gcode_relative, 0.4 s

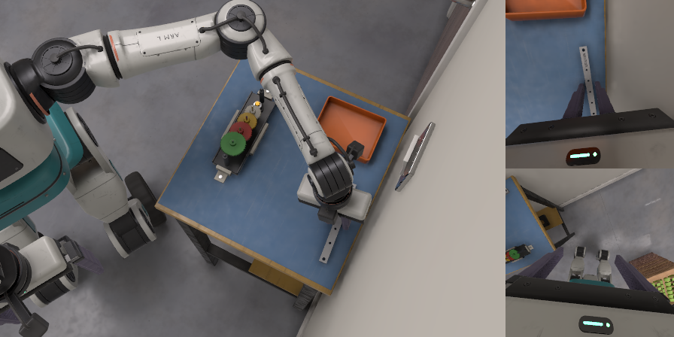R 367 62 1100, 0 0 -100, 0 -100 0, 128. L 475 552 824, 14 10 -98, 81 56 18, 27. Base. Camera 616 292 1950, -28 14 -95, 53 85 -3

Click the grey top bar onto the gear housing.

T2 G91 G1 X0.0 Y-0.6 Z-6.5 A0.0 B0.0 C0.0 S0.0
